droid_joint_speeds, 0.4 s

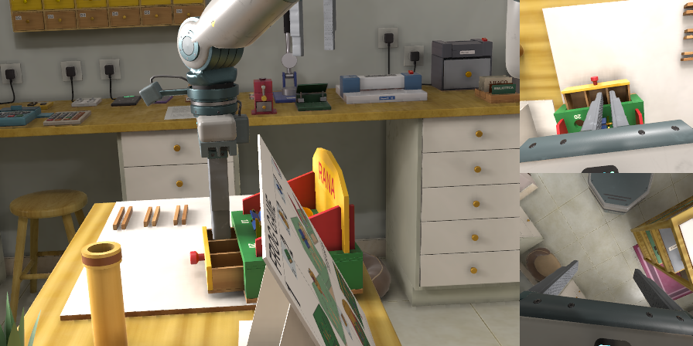R joints 96 20 -85 95 -84 97 -104, 600 -37 249, 0 0 -100, 0 100 0, 128. L joints 22 105 -52 110 94 -57 -129, 348 648 68, 0 0 -100, 66 -75 0, 16. Torso joints 641. Base. Camera -269 1406 406, 56 -78 -26, -82 -57 -4

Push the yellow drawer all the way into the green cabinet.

[0.00, 0.00, 0.00, 0.00, 0.00, 0.00, 0.00, 0.00, 0.05, -0.23, 0.11, -0.50, 0.05, -0.22, -0.36, 1.00, 0.002, 0.000, 0.000, 0.000]
